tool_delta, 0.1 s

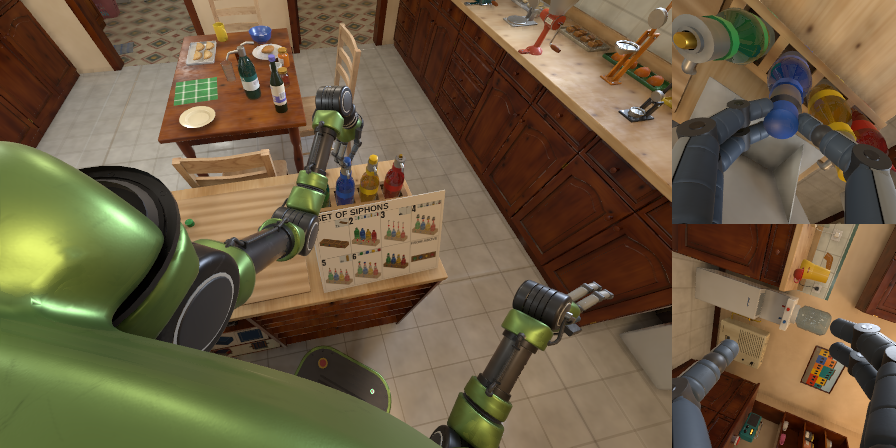R 606 636 163, 94 24 25, 12 -91 41, 80, tips 0 -49 145, 12 47 146, -12 48 146. L 36 623 644, -4 100 -8, 71 9 70, 19, tips 0 18 144, 12 -18 146, -12 -18 146. Base. Camera 885, 0 85 53, 100 0 0

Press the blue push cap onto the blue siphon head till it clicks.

R500500500500500500501t500499500i500500500m500501500 L500501500501499500485t500480492i500517494m500519492 B500500500
